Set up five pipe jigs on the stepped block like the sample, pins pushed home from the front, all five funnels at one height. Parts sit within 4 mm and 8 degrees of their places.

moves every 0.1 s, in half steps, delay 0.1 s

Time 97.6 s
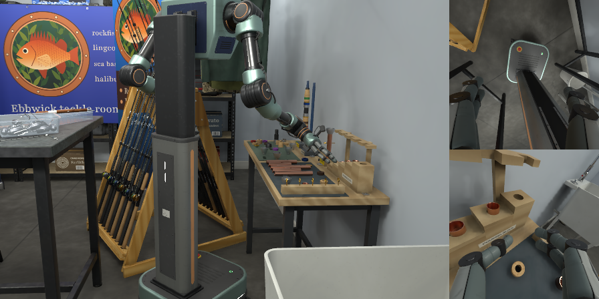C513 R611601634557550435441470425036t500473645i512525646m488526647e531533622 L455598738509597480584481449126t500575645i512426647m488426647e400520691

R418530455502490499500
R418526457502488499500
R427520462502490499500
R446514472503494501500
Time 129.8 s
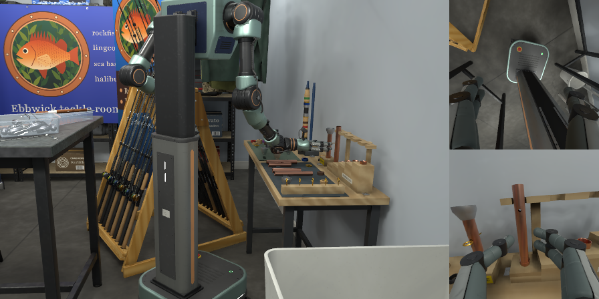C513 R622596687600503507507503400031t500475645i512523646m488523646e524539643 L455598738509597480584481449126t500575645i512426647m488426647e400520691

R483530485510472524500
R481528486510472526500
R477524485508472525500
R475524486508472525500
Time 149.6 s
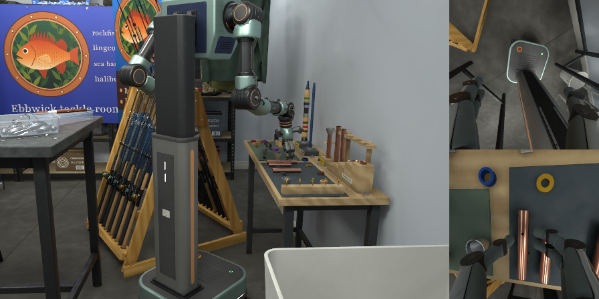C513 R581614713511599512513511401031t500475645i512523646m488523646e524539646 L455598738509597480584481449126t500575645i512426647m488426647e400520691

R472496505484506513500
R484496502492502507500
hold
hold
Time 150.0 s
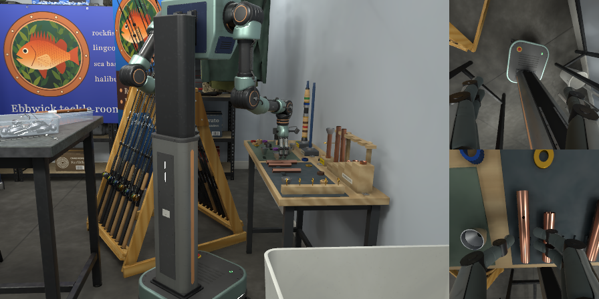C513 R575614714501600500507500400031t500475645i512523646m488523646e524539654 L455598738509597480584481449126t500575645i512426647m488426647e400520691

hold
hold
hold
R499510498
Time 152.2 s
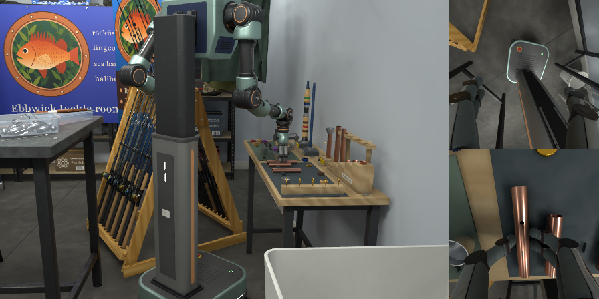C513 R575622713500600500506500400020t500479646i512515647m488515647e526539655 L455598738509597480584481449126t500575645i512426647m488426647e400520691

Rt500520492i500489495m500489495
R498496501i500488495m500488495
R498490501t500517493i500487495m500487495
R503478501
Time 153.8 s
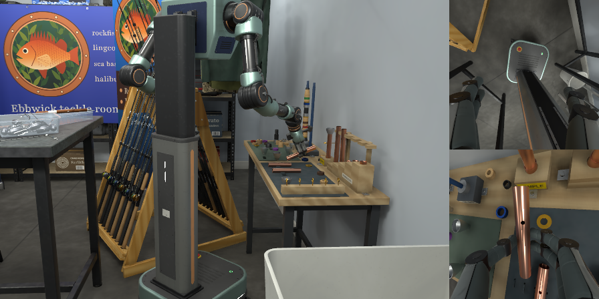C513 R598611710532585542526534410016t500482645i512515646m488515646e531535628 L455598738509597480584481449126t500575645i512426647m488426647e400520691

R534494461523490471500
R530492456522494470500
R526490453520496470500
R523488450516500470500
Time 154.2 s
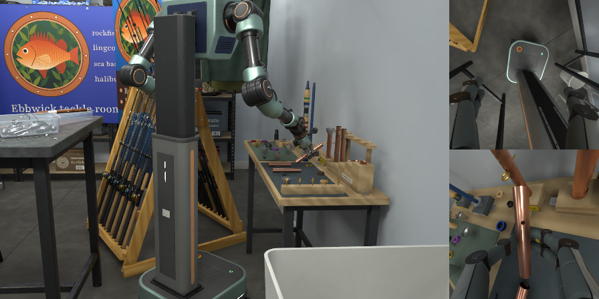C513 R607609700547566559542543420016t500482645i512515646m488515646e533529615 L455598738509597480584481449126t500575645i512426647m488426647e400520691

R525484445512506465500
R523482445509510464500
R520484447506514467500
R519484445502518467500
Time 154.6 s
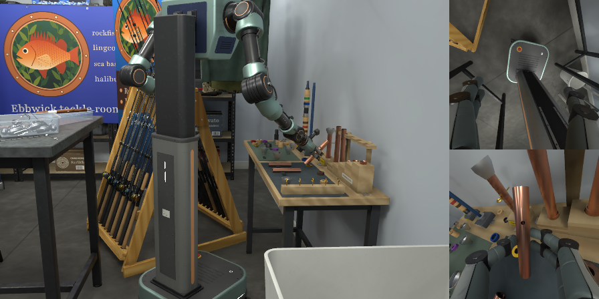C513 R612605690561549562548539422016t500482645i512515646m488515646e532527611 L455598738509597480584481449126t500575645i512426647m488426647e400520691

R516482444498522468500
R513480447495524472500
R512480448493524473500
R512478450491526471500
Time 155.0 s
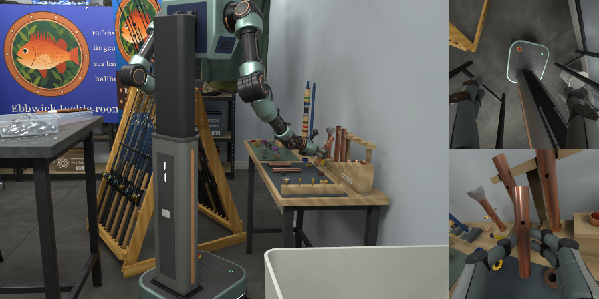C513 R617601676582531549542526413016t500482645i512515646m488515646e527526610 L455598738509597480584481449126t500575645i512426647m488426647e400520691

R514476454490526474500
R512474454490526476500
R512472454490528476500
R512472454490528476500
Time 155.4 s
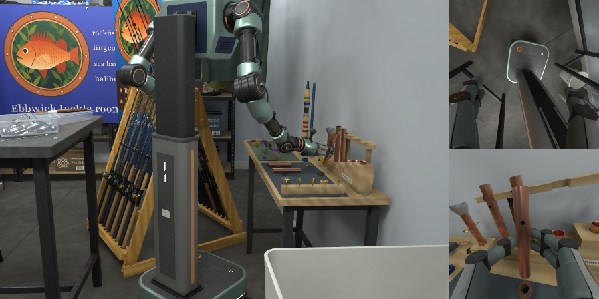C513 R620595664594517529528512405016t500482645i512515646m488515646e524527612 L455598738509597480584481449126t500575645i512426647m488426647e400520691

R513470456491526478500
R517472461490524480500
R525478471492520486500
R529486482496514491500
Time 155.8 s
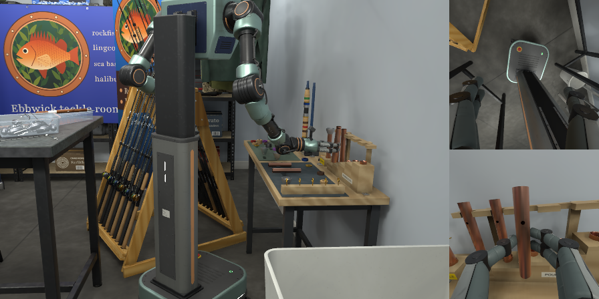C513 R623590655599504512512502401016t500482645i512515646m488515646e525528614 L455598738509597480584481449126t500575645i512426647m488426647e400520691

R527490493498506494500
R520496501
R510498503
hold
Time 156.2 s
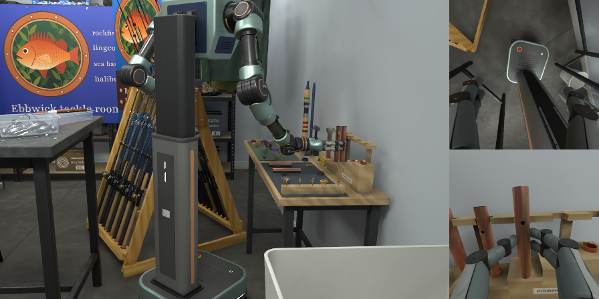C513 R629588653600500506506500400016t500482645i512515646m488515646e528529615 L455598738509597480584481449126t500575645i512426647m488426647e400520691

hold
hold
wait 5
R499498503
hold
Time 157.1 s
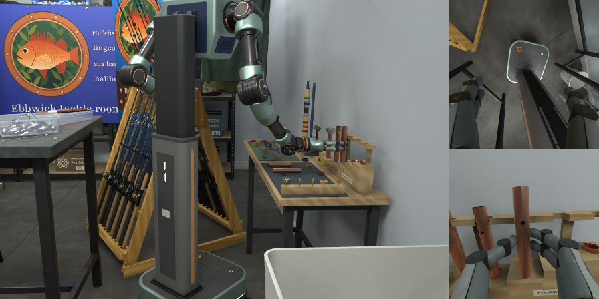C513 R629588653600500506506500400016t500482645i512515646m488515646e529529616 L455598738509597480584481449126t500575645i512426647m488426647e400520691

hold
R503498501500502500500
R510498503500504500500
R519496503500506500500
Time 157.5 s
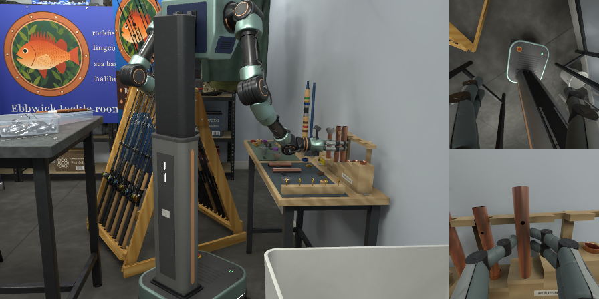C513 R630588653600500504504500400016t500482645i512515646m488515646e529530616 L455598738509597480584481449126t500575645i512426647m488426647e400520691

R526496505500508500500
R526496505500508500500
R521498504500508500500
R512502502
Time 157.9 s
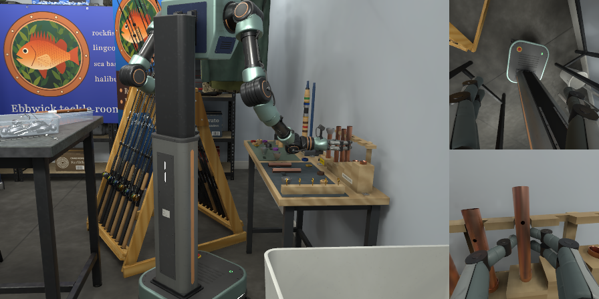C513 R635587654600500499499500400016t500482645i512515646m488515646e532531619 L455598738509597480584481449126t500575645i512426647m488426647e400520691

R504504500
R500506500
R498508501
R498506501
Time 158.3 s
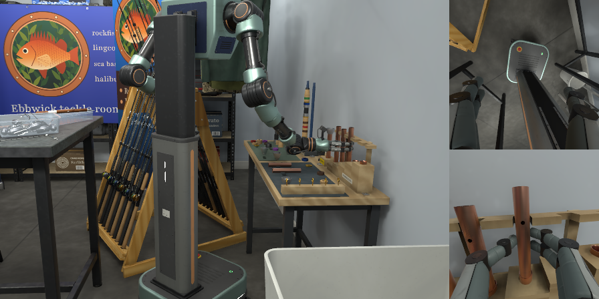C513 R637589653600500498498500400016t500482645i512515646m488515646e533532621 L455598738509597480584481449126t500575645i512426647m488426647e400520691

R498504501
R499502503
hold
hold
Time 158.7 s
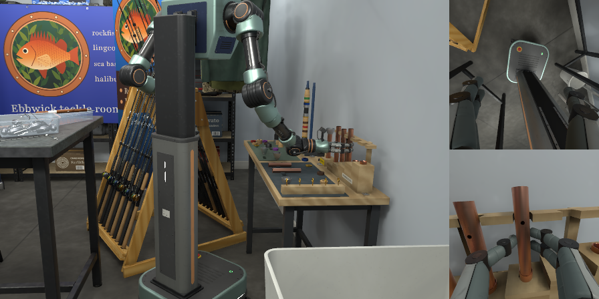C513 R637590654600500498498500400016t500482645i512515646m488515646e534532623 L455598738509597480584481449126t500575645i512426647m488426647e400520691

hold
R498502501t500523489i500480491m500480491
R498506501t500528486i500477489m500477489
R498512501m500476489
R498516501
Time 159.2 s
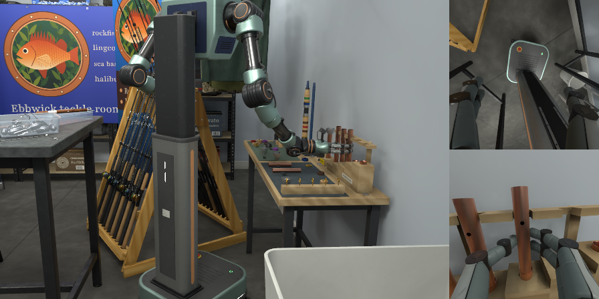C513 R636591654600500498498500400015t500482645i512515646m488515646e534533623 L455598738509597480584481449126t500575645i512426647m488426647e400520691

R498518501
R498518501
R497516499
R497518499
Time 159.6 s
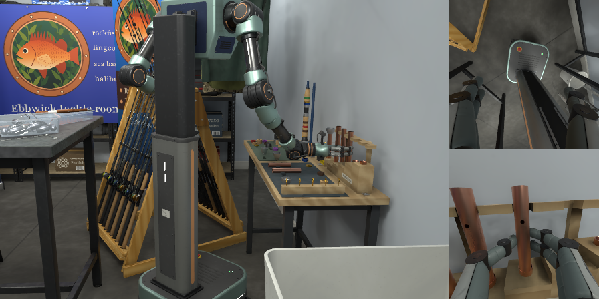C513 R637594654600499498498500400015t500483645i512515646m488515646e535534627 L455598738509597480584481449126t500575645i512426647m488426647e400520691

hold
R497514499
hold
hold
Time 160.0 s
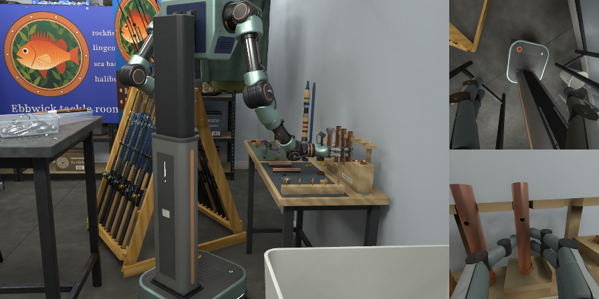C513 R636595654600499498498500400015t500483645i512515646m488515646e536534628 L455598738509597480584481449126t500575645i512426647m488426647e400520691

hold
R497508499
R497504499
R497500499
R497494499
R497492499
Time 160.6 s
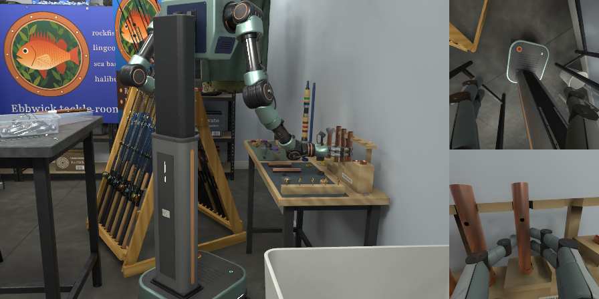C513 R636595654600500498498500400015t500483645i512515646m488515646e535534627 L455598738509597480584481449126t500575645i512426647m488426647e400520691

R500490500
hold
hold
hold
